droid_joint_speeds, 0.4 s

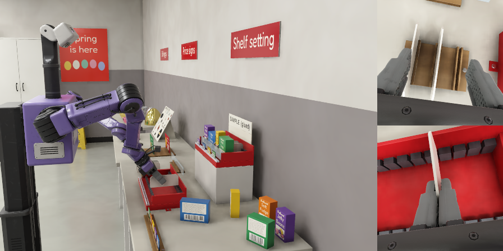R joints 113 7 43 113 31 66 108, 501 -31 93, 65 0 -76, 0 -100 0, 7. L joints 30 96 120 129 21 43 55, 468 373 106, 66 -1 -75, -1 -100 0, 75. Torso joints 788. Base. Camera 258 -1559 628, 23 96 -18, 97 -23 0

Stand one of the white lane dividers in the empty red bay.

[-0.06, 0.00, -0.01, -0.06, -0.01, -0.02, 0.01, 1.00, 0.00, 0.00, 0.00, 0.00, 0.00, 0.00, 0.00, 0.20, 0.000, 0.000, 0.000, 0.000]
